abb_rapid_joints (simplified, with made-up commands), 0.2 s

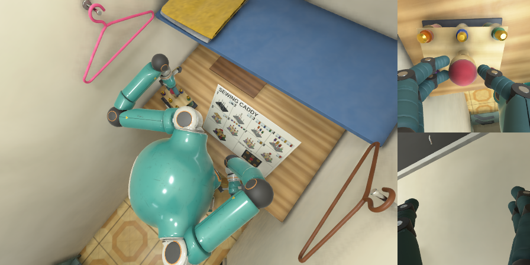R joints 137 -10 -123 102 131 -115 39, 267 -113 109, 17 -99 -1, 35 7 -93, 126, tips 0 -75 146, 12 74 147, -12 74 147. L joints -62 6 94 140 -79 108 -90, -98 460 145, -1 -2 -100, 68 -73 1, 39, tips 0 28 145, 12 -28 146, -12 -27 147. Torso joints 409. Base. Camera 210 -32 1073, -15 28 -95, 99 11 -13
T_ROB_R: MoveAbsJ [137.3,-9.9,-123.3,102.3,131.1,-114.6,39.3], v10, fine, tool0;
T_ROB_R: g_MoveTo 126.1;
T_ROB_R: Set_thumb [0.0,-74.9,145.6];
T_ROB_R: Set_index [11.5,73.6,146.7];
T_ROB_R: Set_middle [-11.5,73.6,146.7];
T_ROB_L: MoveAbsJ [-62.1,5.7,94.0,139.8,-79.2,107.9,-89.7], v10, fine, tool0;
T_ROB_L: g_MoveTo 38.8;
T_ROB_L: Set_thumb [0.0,28.4,145.3];
T_ROB_L: Set_index [11.5,-27.5,146.5];
T_ROB_L: Set_middle [-11.5,-27.5,146.6];
Set_torso [409.0];
Set_base [0.0,0.0,0.0];

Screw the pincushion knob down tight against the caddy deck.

T_ROB_L: MoveAbsJ [-65.0,7.7,97.2,138.3,-74.3,108.3,-88.8], v150, fine, tool0;
T_ROB_L: g_MoveTo 58.8;
T_ROB_L: Set_thumb [0.0,38.2,145.3];
T_ROB_L: Set_index [11.5,-37.3,146.4];
T_ROB_L: Set_middle [-11.5,-38.5,146.6];
Set_base [-0.1,-0.1,0.0];
